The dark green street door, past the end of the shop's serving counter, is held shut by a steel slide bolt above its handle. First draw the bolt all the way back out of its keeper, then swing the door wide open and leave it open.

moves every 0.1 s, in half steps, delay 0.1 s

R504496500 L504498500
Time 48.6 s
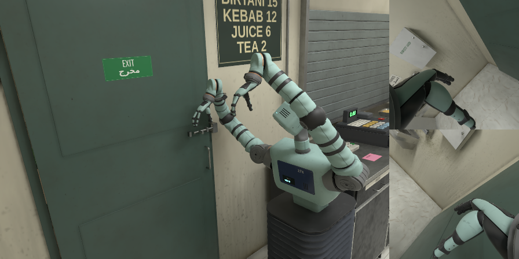C515 R505582574500600500418500443081t513490603i518589604m503590605e543592633 L543555501500600500582500557080t513510603i518411604m503411605e606563486

R504494500 L506494500
R506486500e508486504 L508486500e506488504
R508476502e516472507 L508478502e510476502
R510468502500500502500e520462509 L510468502500500502500e510468504
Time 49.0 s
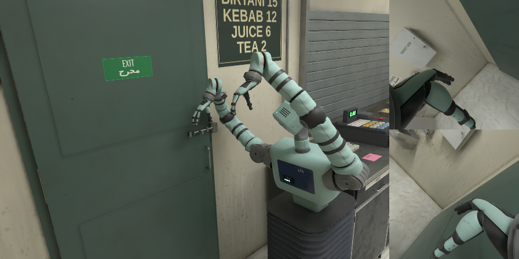C515 R505580574500600500418500443081t513490603i518589604m503590605e544591633 L543553502500600500582500557080t513510603i518411604m503411605e607562487

R508462502e522454509 L510462502e508464508
R506454500e526444507 L506454500e505460518
R504448500e530436505 L504448498e503460528
R502446500e530434503 L504448500e501464540
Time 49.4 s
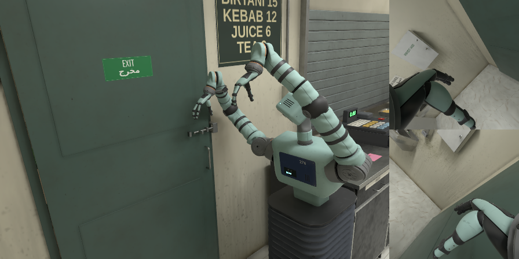C515 R507571574500600500418500443081t513490603i518589604m503590605e549580635 L544543502499600500582500557080t513510603i518411604m503411605e610553490

R502450498e526438501 L504450500e499466540
R504456498e522444505 L502456498498500502500e501464524
R504458498e518448505 L502458498e501466524
R502456498e516450503 L504458498e499470536
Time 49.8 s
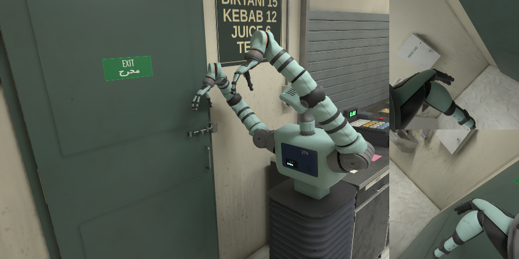C515 R507561574500600500418500443081t513490603i518589604m503590605e556565635 L544533502499600499582501557080t513510603i518411604m503411605e610545497

R502458500e516450505 L504460498e501466524
R504458500e516450505 L502460500e502464514
R504454498e516448503 L502456498500500500500e504462514
R502454498e514446500 L504454498e504460510
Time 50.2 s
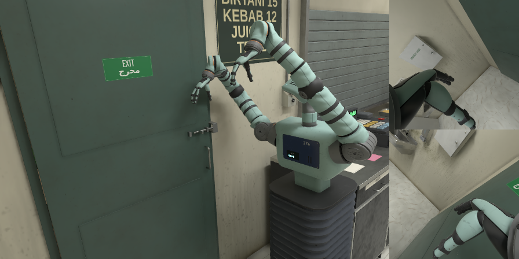C515 R506552574500600500418500443081t513490603i518589604m503590605e560553635 L544524502499600499582501557080t513510603i518411604m503411605e611537503

R502454498e514448500 L506452500e506458504
R504454498e512448500 L508448502e508456504
R502454498e512450500 L512444506498500500500e510454506
R502454498e510450500 L516442509498500500500e512452508
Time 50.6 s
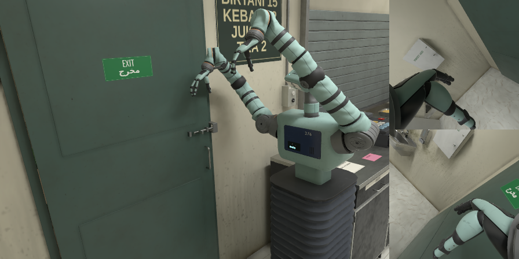C515 R506542574500600500418500443081t513490603i518589604m503590605e563540635 L545514503498600499582502557080t513510603i518411604m503411605e612527504

R502452498e510448498 L518438511498498500500e512452508
R504454500e510450498 L516440509e512452508
R504454498e508452500 L512442506500500500500e510452506
R502454498e506452498 L510442506500500500500e508454506
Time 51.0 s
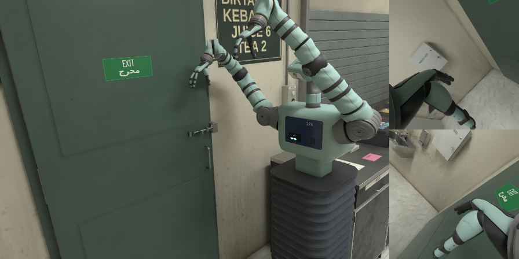C515 R506532574500600500418500443081t513490603i518589604m503590605e566528634 L548501505496600498582504557080t513510603i518411604m503411605e615516506

R502456498e506452500 L510446504e508454506
R502454498e506452498 L510444504e506454506
R502452498e504452498 L508444504498500500500e506454506
R502454498e502454498 L506448502e504456504
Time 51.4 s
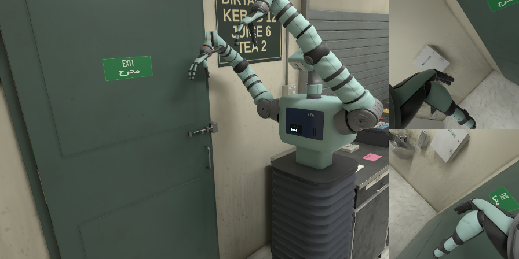C515 R506522574500600500418500443081t513490603i518589604m503590605e567517634 L549490506495600497582506557080t513510603i518411604m503411605e617505507

R502460498e502458502 L506456502e502458500
R504468498e500462506 L504464502e501454476
R504476498e500474504 L504474500e501468478
R502484498e500486500 L504484496e500486496
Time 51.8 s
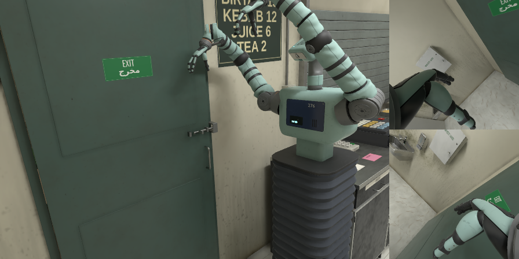C515 R506515574500600500418500443081t513490603i518589604m503590605e568507634 L550481507495600496582506557080t513510603i518411604m503411605e617495505

Le500498502
hold
hold
hold
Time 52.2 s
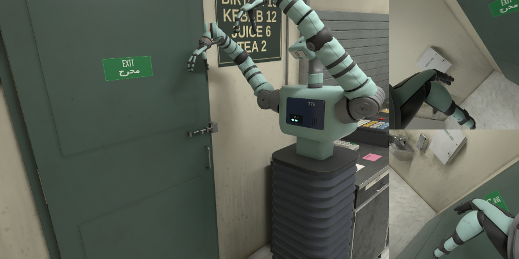C515 R505514574500600500418500443081t513490603i518589604m503590605e568505635 L549480506495600497582506557080t513510603i518411604m503411605e617493504

hold
R506496498
R510504498502498498500
R522524499502496494500e489520520
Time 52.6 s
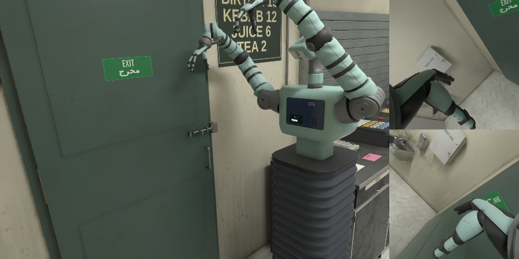C515 R506514574500600500418500443081t513490603i518589604m503590605e568505634 L550480506495600497582506557080t513510603i518411604m503411605e617493504

R540548497504492494500e479542537
R556566496508486496500e469560545 Le500502504
R570576492510482500500e459574545
R576574486510480508500e453582538
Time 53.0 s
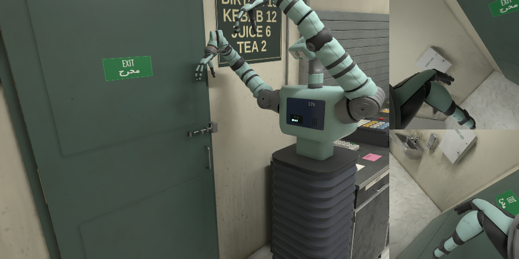C515 R515527573502600505423505437081t513490603i518589604m503590605e564514642 L550480506495600497582506557080t513510603i518411604m503411605e617493505

R577568480507480516500
R571556478503482520500 L506498496
R559542480499484522500
R543526483495488520500
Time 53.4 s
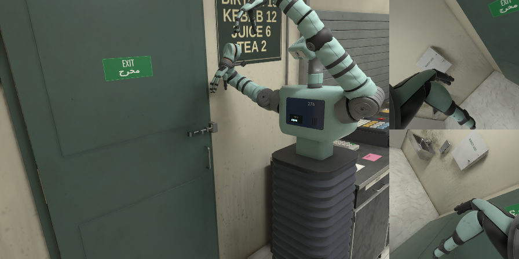C515 R530542569487599508432497427081t513490603i518589604m503590605e553531648 L550480506495600497582506557080t513510603i518411604m503411605e617493504

R524514491496494510500e476534495
R512504496500498502500e486516496 Le500502506
Re496504498
R502496500 Le498502508
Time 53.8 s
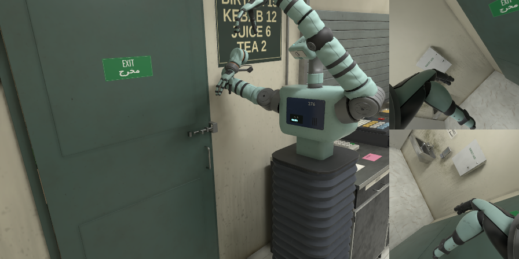C515 R534545568479598506436491424081t513490603i518589604m503590605e548539647 L550480506495600497582506557080t513510603i518411604m503411605e617493504

hold
R504496496500498500500t500503501i500497501m500497500 L506496496
R500496492500494502500t500509501i500491501m500491500 L506502486
R492496488500490506500t500512501i500489501m500488500 L511510474
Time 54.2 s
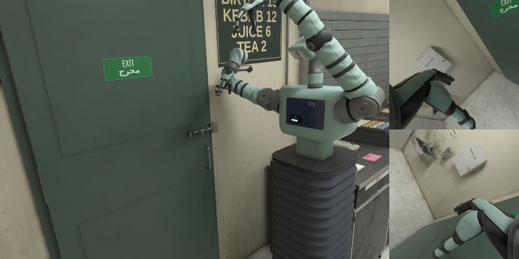C515 R533545568480598505437491423081t513491604i518587605m503588605e548539647 L550480506495600496582506557080t513510603i518411604m503411605e617493504

R485496477500484510500t500512500i500489500m500488500 L518522453498502502500
R477494469500476512500t500506500i500498500m500499500 L522532435498504504500
R471494463499470516500t501521499i500487500m500493500 L527540421498506504500
R467496463497468518500t500502500i500499500m500499500 L527544415498506504500
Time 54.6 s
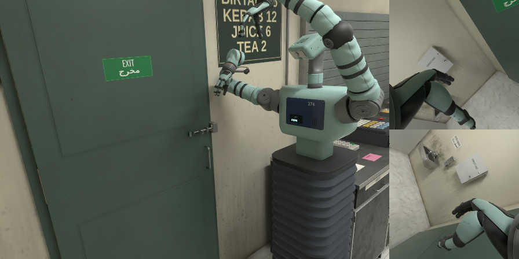C515 R528545563472596501450487415060t513504605i518576606m503578605e546541646 L553486495493600494583509555080t513510603i518411604m503411605e621492480

R467504471497468518500t501515498i500490499m500493499 L527544415498506504500
R469516481499470520500t500492500i500503500m500499500 L527544417496506502500e527542405
R470540503503474524500i500503500 L527544417496506502500e527548413
R473562525507482524500t499490500i500505500 L527542417496506502500e533552421
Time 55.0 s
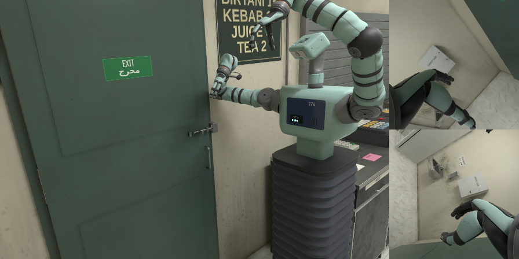C515 R520548557459591492474480405047t513512605i518570606m503572605e537553641 L557497476489599492585514551080t513510603i518411604m503411605e628499455

R477572543510500514500m500501500 L529542417496506502500e534554427
R480572557514514504500 L531542415496504504500e536558433
R482572565518522499500 L531544413496504504500
R480572567520528495500 L529546413496506502500
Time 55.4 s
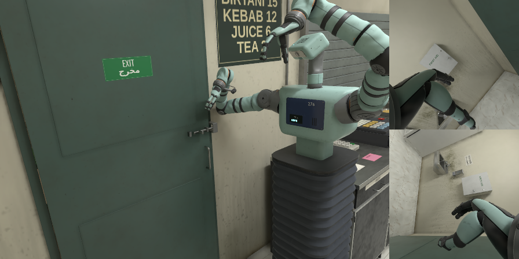C515 R513564568451587500475486404056t513505604i518573605m503574605e540577642 L562507457485598489586518547080t513510603i518411604m503411605e636511438

R478570567520530495500 L527544415496506504500
R478572567520532495500e543538523 L525544415496504504500
R478572569520532493500e541540517 L525544413496504504500
R478570569518530493500 L525544417496504504500
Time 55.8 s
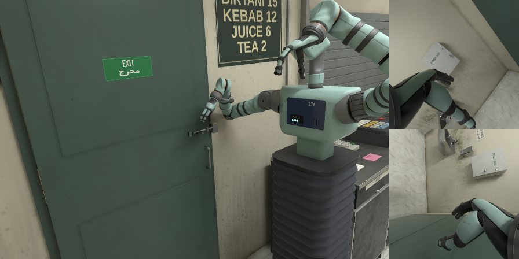C515 R508581584458588522454500411056t513505604i518573605m503574605e550587648 L567518437481597486588523542080t513510603i518411604m503411605e646525427

R480564563518528495500 L524540427496504502500e537554477
R482554555516524495500 L522532437496504502500
R487538540510518496500 L515522456
R493522524506510498500 L511510476500502502500
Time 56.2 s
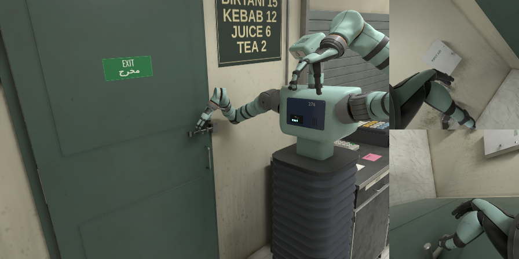C515 R503595597468587539439512422056t513505604i518573605m503574605e558596650 L571527421479596484589526539080t513510603i518411604m503411605e655537421

R500508512504504500500 L506502490
L502498498
R502496502
hold
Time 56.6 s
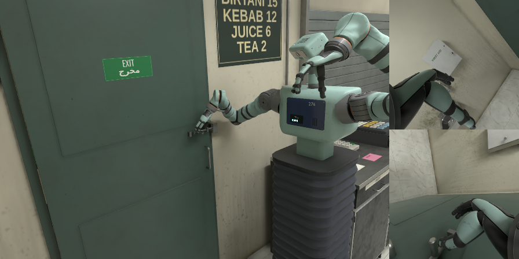C515 R503597600469586541436514424056t513505604i518573605m503574605e560597650 L572528419478596485589526538080t513510603i518411604m503411605e657540421

hold
hold
R504494500 L506496502
R506492500 L506494502
hold
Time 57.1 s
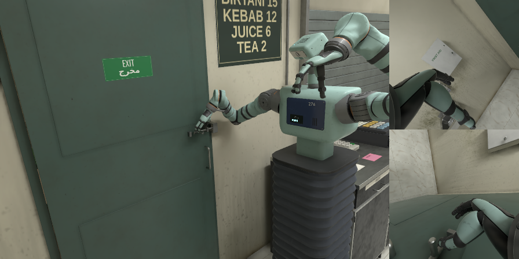C515 R503597600469586541436514424056t513505604i518573605m503574605e560597650 L572528419478596485589526538080t513510603i518411604m503411605e657539421

hold
hold
R506504506t500506500i500496500m500496500
R512514514502498500500t500511500i500491500m500490500
R519528525504492498500t500513500i500489500m500488500e538542495
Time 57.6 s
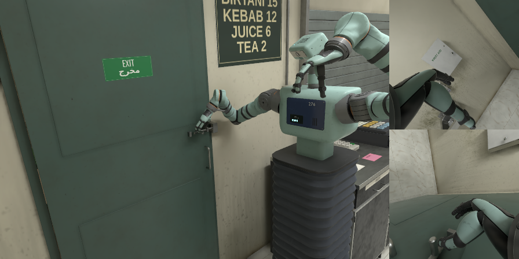C515 R503597600469586541436514424055t513506604i518573605m503573605e561597651 L572527419478596485589526538080t513510603i518411604m503411605e657539421

R521534535504490498500t500511500i500488500m500488500e550554492
R511526538t500504500i500497500m500499500e544542491
R497516538502498500500t501518496i500488497m500494498e528526493
R489506532502498500500t500501500i500497500m500497500e512514494
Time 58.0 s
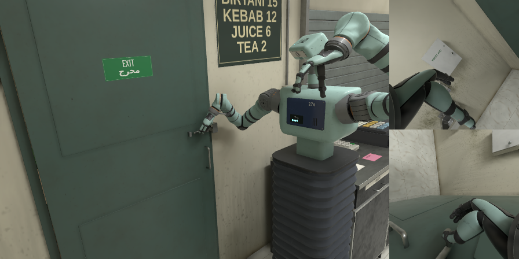C515 R506604607468585541441516421029t513519604i518560606m504560605e570607649 L572527419478596485589526538080t513510603i518411604m503411605e657539421

R487500522t501507498i500493498m500496499e502506496 L502498500
R492496512t502516494i499486496m500493498
Rt500496501i500501500m500500501
Rm500502501
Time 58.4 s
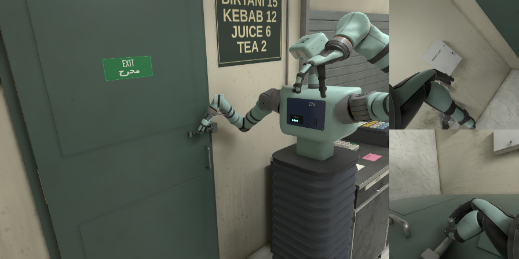C515 R504605611468585542441517421014t514529602i518555604m504556604e572609648 L572528419478596485589526538080t513510603i518411604m503411605e657539421

Rm500500502
Rm500496500
Rm500495500
Ri500501500m500494500
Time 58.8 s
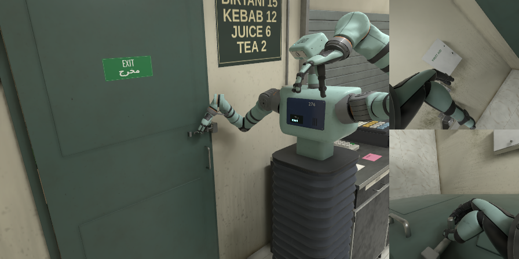C515 R504605612467585542441517421023t513522604i518559605m503555606e572609648 L572527419478596485589526538080t513510603i518411604m503411605e657539421

Rt501516496i499491498m500495498
Rt503531488i499481494m500491495
Rt505538479i499474489m501487493
Rt504529484i499478491m501490495
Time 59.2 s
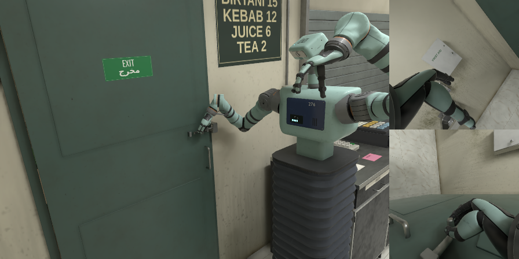C515 R504605612468585542441517421010t514530602i517555604m503551605e572609648 L572528419478596485589526538080t513510603i518411604m503411605e657539421

R504496502t502523489i499481493
Rt503525487i501478491m500488495
Rt503529483i503476489m500487494
Rt503531481i503475488
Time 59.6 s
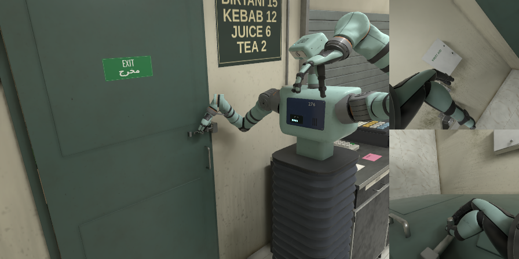C515 R504605612468585542441517421008t514532602i514554604m503551604e572609648 L572527419478596485589526538080t513510603i518411604m503411605e657539421

hold
hold
R498498498
R490498492
R479498483
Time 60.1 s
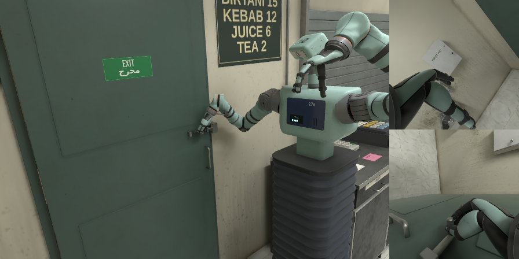C515 R503605611468585542441517421008t514532602i516554604m502550604e572609648 L573527419478596485589526538080t513510603i518411604m503411605e657539421

R469498477
R467498477e467498481
R469498479e471500479
R475498481e477498483
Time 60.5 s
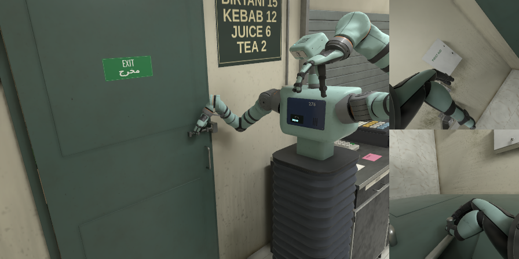C515 R497605607468585542441517421008t515532602i516554604m502550604e565608646 L573527420478596485589526538080t513510603i518411604m503411605e657539421

R480498485e480498487
R488498492t501531481i501475488e486500490
R494498496e494502494
R496498498e498502496
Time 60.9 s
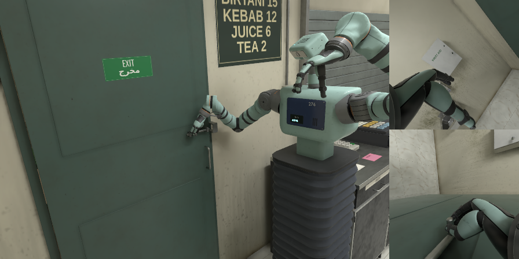C515 R493605605468585542441517421008t515531602i517554604m502549604e561607643 L573527419478596485589526538080t513510603i518411604m503411605e657539421

Re500502498
hold
hold
R502498500t499518492i500487495m501495498
R506498502t500501500i500501500m500501500
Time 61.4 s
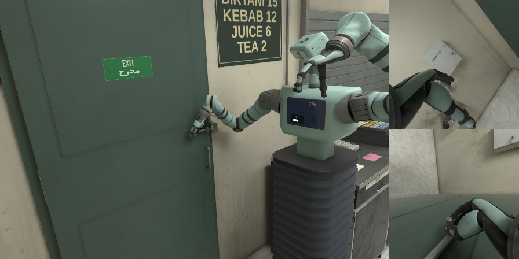C515 R493605605467585542441517421008t515531602i517554604m502549604e561607643 L573527420478596485589526538080t513510603i518411604m503411605e657539421

Rt500499500
Rt500498500i500501500m500501500
R504498504t500499500i500501500m500502500
R504498502t500498500i500502500m500503500
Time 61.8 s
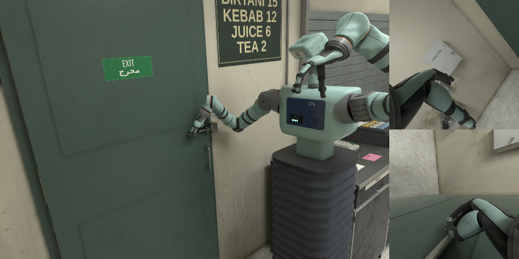C515 R493605604467585542441517421013t515529603i517556605m502551604e561607643 L572528419478596485589526538080t513510603i518411604m503411605e657539421

R510498492t499489501i500509500m500511500
R519498481t498486501i500514500m501514500
R533502465502502500500i500509500m501510501e498500498
R543510455504504502500t499494501i500502500m501504501
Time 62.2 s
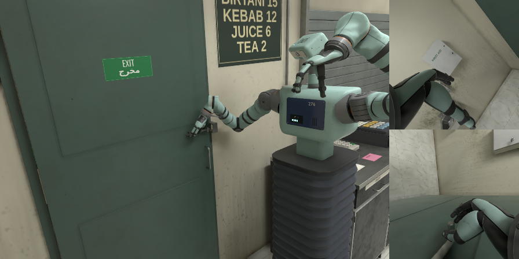C515 R496605602468585542441517421034t514518604i518567605m503563604e561607644 L572527420478596485589526538080t513510603i518411604m503411605e657539421

R541530471510512506500i500497500
R534552495516520509500i500496500
R530564511518524511500t500499500
R525566519520526513500
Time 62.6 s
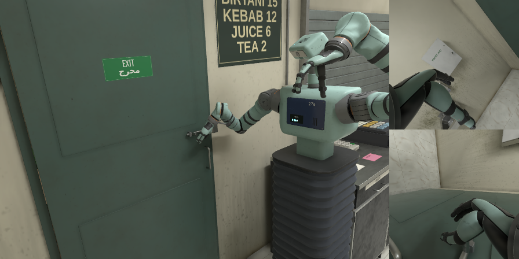C515 R504614597469578554431520430038t513514605i517565605m503565605e565610643 L572528419478596485589526538080t513510603i518411604m503411605e657539421

R523568521522528513500
R523568521522528513500
R525568519522528515500
R525568519522526515500
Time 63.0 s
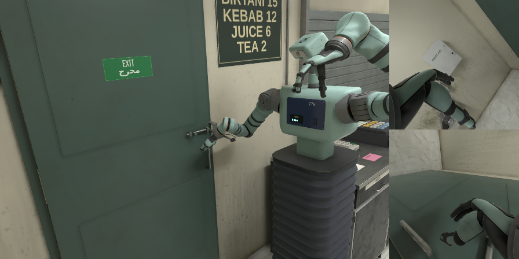C515 R509629602475566571416523450039t513514605i518565605m504565605e574617641 L572527419478596485589526538080t513510603i518411604m503411605e657539421

R523566521522526513500
R521562525520524511500
R513550532514516508500
R503536542508510506500
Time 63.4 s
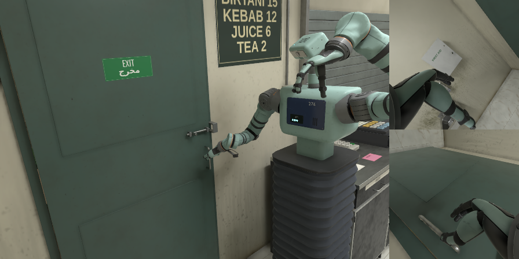C515 R514644607485551584407521471039t513514605i518565605m504565605e581621639 L572528419478596485589526538080t513510603i518411604m503411605e657539421

R496526554e503470538
R492520558t500503500i500498500m500497500e498460548
R492514548t500505500i500496500m500495500e501466538
R497508532i500496500m500495500e501476524
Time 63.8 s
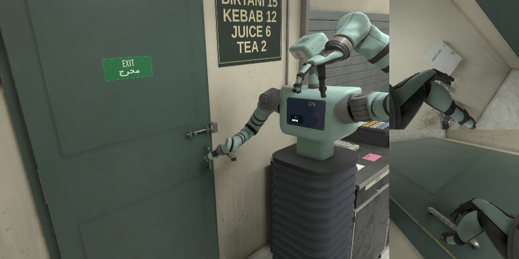C515 R513650619486549586405519474036t513515605i517564605m504563605e583616646 L572527419478596485589526538080t513510603i518411604m503411605e657539421

R500502514t500504500i500496500m500495500
R502498504t500504500i500496500m500495500
Rt500504500i500496500m500495500
Rt499504500i500496500m500495500
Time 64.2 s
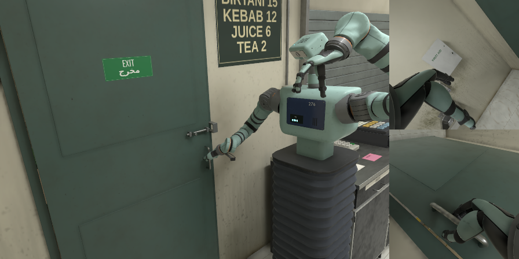C515 R512651622486549586405519474025t513520605i517558605m504557605e583613649 L572527419478596485589526538080t513510603i518411604m503411605e657539421

Rt499505500i500496500m500495500
Ri500496500m500495500
Rt500505500i500496500m500495500
Rt500505500i500496500m500496500
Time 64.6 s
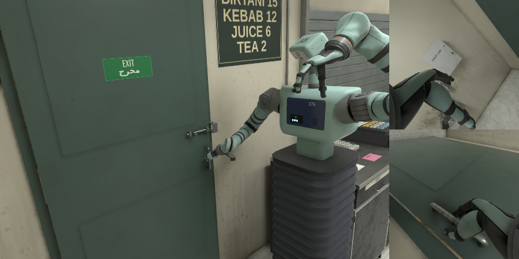C515 R512651622486549586405519474015t512525605i517554605m504551606e583613649 L572527419478596485589526538080t513510603i518411604m503411605e657539421

Rt500505500i500495500
Rt500504499i500498499m500499499
Rt502514495i500491497m500495498
R506498496500498500500t503522489i499485493m500492496
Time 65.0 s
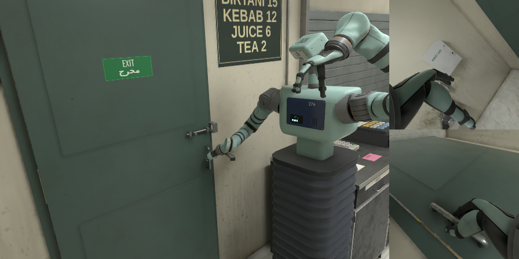C515 R512651622486549586405519474006t513531604i517551605m504547605e583613649 L572527419478596485589526538080t513510603i518411604m503411605e657539421

R510498488500496502500t503522488i499484493m500492496
R519496477498492506500t502514493m500494497
R525494463498488508500t502514493i500485494
R532496447498484510500
